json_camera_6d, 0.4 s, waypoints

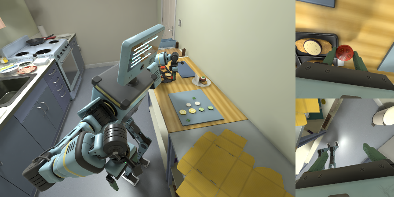R -84 283 564, 6 78 62, -52 56 -65, 110. L 257 -216 1465, 5 78 62, 9 61 -78, 51. Base. Camera 823, -6 -78 -62
{"right": {"position": [-0.084, 0.283, 0.564], "rotation": [0.855, 0.285, -0.433, -0.515, 0.557, -0.651], "gripper": 0.110}, "left": {"position": [0.257, -0.216, 1.465], "rotation": [0.994, -0.098, 0.039, 0.091, 0.614, -0.784], "gripper": 0.051}, "base": [0.000, 0.000, 0.000]}

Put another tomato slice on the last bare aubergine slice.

{"right": {"position": [-0.084, 0.283, 0.564], "rotation": [0.855, 0.285, -0.433, -0.516, 0.556, -0.652], "gripper": 0.110}, "left": {"position": [0.228, -0.265, 1.538], "rotation": [0.994, -0.105, 0.035, 0.092, 0.616, -0.782], "gripper": 0.051}, "base": [0.000, 0.000, 0.000]}
